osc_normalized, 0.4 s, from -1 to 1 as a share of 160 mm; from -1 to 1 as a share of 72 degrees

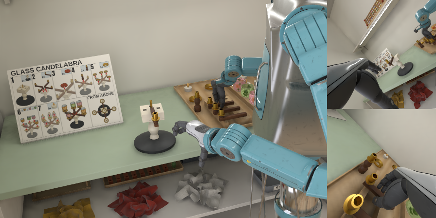R 278 -448 45, -1 0 -100, 45 -89 0, 24, tips 15 27 124, 21 66 126, 4 66 125. L 325 114 173, 39 -37 -84, -62 57 -54, 96, tips 15 12 123, 21 -106 124, 4 -106 125. Base. Camera 171 1050 763, 21 -87 -44, -98 -19 -8

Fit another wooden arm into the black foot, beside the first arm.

[0.000, 0.000, -0.013, 0.000, 0.000, 0.000, 0.81, 0.001, 0.022, 0.000, 0.000, -0.045, 0.001, 0.000, -0.037, 0.000, 0.000, 0.000, 0.000, 0.000, 0.000, 0.000, -1.00, 0.000, 0.000, 0.000, 0.000, 0.000, 0.000, 0.000, 0.000, 0.000, 0.000, 0.000, 0.000]
